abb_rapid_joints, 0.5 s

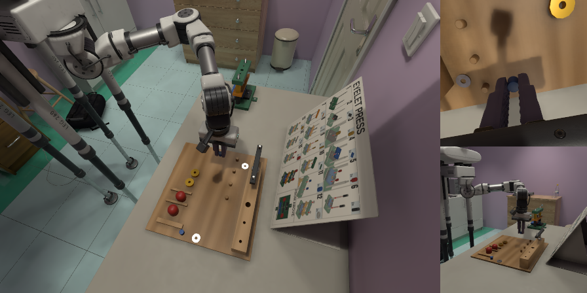R joints -37 96 93 103 85 85 26, 728 -125 77, 0 0 -100, -100 2 0, 13. Torso joints 609. Base. Camera 851 -489 639, -19 56 -81, 97 26 -5
MoveAbsJ [-37.1,96.3,93.3,102.9,84.6,85.3,25.6], vmax, fine, tool0;
g_MoveTo 12.6;
Set_torso [608.6];
Set_base [0.0,0.0,0.0];

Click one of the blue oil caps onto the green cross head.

MoveAbsJ [-54.4,99.2,87.3,105.5,80.2,90.2,40.6], vmax, fine, tool0;
g_MoveTo 0.0;
